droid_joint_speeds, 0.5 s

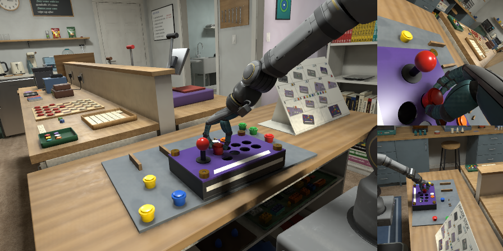R joints 20 -4 31 130 35 21 -46, 437 122 90, 0 0 -100, 89 46 0, 28, tips 13 19 104, 20 60 106, 5 60 105. Torso joints 447. Base. Camera -61 498 358, 82 -47 -31, -51 -86 -6

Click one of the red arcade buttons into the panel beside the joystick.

[0.00, 0.03, 0.00, 0.01, 0.02, -0.04, -0.03, 0.54, 0.000, -0.016, 0.000, 0.000, 0.012, 0.000, 0.000, 0.012, 0.000, 0.000, 0.000, 0.000, 0.000]
